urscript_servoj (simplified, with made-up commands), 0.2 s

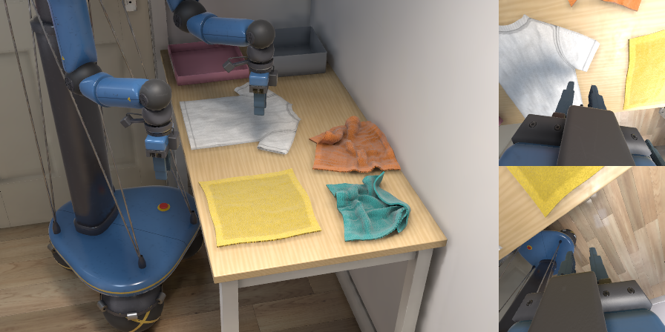R joints 24 -4 114 0 -110 -35, 376 -349 91, 0 -1 -100, 19 -98 1, 30. L joints -30 28 78 0 -106 41, 532 -40 134, 0 0 -100, 20 -98 0, 30. Torso joints 721. Base. Camera 1038 -1524 1093, -27 75 -60, 94 34 0
right: servoj([0.4189, -0.0699, 1.9886, -0.0063, -1.9135, -0.6170])
right: rq_move(174)
left: servoj([-0.5155, 0.4909, 1.3676, 0.0001, -1.8573, 0.7171])
left: rq_move(174)
set_torso([0.721])
set_base([0.000, 0.000, 0.0000])

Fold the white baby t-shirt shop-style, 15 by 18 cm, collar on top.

right: servoj([0.3175, -0.1033, 2.0160, 0.0010, -1.9148, -0.5659])
left: servoj([-0.5066, 0.5076, 1.3056, 0.0000, -1.8138, 0.7653])
set_base([0.000, 0.000, -0.0001])
